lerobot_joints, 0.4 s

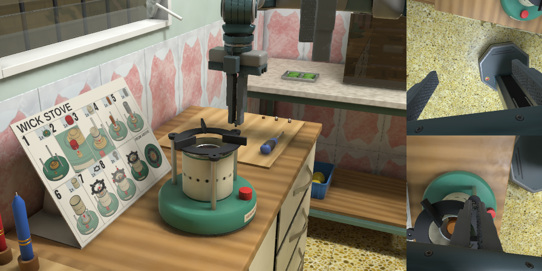R joints 90 24 -92 108 90 -89 -161, 546 -50 1072, 0 0 -100, -91 41 0, 10. L joints 122 55 -88 122 -59 103 -109, 435 274 1318, 0 0 -100, 0 -100 0, 128. Torso joints 825. Base. Camera 563 993 1455, 6 -92 -38, -100 -6 0
{"right_j1.pos": 90.2, "right_j2.pos": 23.8, "right_j3.pos": -91.5, "right_j4.pos": 108.2, "right_j5.pos": 89.5, "right_j6.pos": -88.7, "right_j7.pos": -161.3, "right_grip.pos": 8, "left_j1.pos": 122.2, "left_j2.pos": 54.9, "left_j3.pos": -88.3, "left_j4.pos": 122.5, "left_j5.pos": -58.8, "left_j6.pos": 103.0, "left_j7.pos": -108.5, "left_grip.pos": 100, "t1.pos": 825.5, "forward.pos": 0.0, "left.pos": 0.0, "turn_left.pos": 0.0}

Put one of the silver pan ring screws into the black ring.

{"right_j1.pos": 90.2, "right_j2.pos": 24.2, "right_j3.pos": -91.5, "right_j4.pos": 108.5, "right_j5.pos": 89.5, "right_j6.pos": -88.7, "right_j7.pos": -161.3, "right_grip.pos": 5, "left_j1.pos": 122.2, "left_j2.pos": 54.9, "left_j3.pos": -88.3, "left_j4.pos": 122.5, "left_j5.pos": -58.8, "left_j6.pos": 103.0, "left_j7.pos": -108.5, "left_grip.pos": 100, "t1.pos": 825.5, "forward.pos": -0.1, "left.pos": 0.0, "turn_left.pos": 0.0}
